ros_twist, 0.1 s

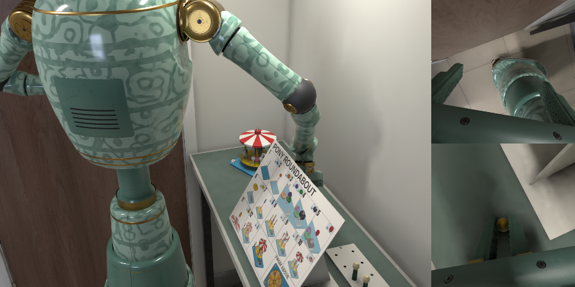R 106 -526 22, -42 -8 -90, -19 98 0, 17. L 235 199 177, 21 -3 -98, -12 -99 0, 110. Base. Camera -1082 -504 866, 87 19 -46, 20 -98 -4

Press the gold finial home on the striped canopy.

right_twist: {linear: {x: 0.018, y: 0.011, z: 0.069}, angular: {x: 0.00, y: 0.00, z: 0.00}}
right_gripper: {position: 0.008}
left_twist: {linear: {x: 0.000, y: 0.000, z: 0.000}, angular: {x: 0.00, y: 0.00, z: 0.00}}
left_gripper: {position: 0.110}
cmd_vel: {linear: {x: 0.000, y: 0.000}, angular: {z: 0.00}}
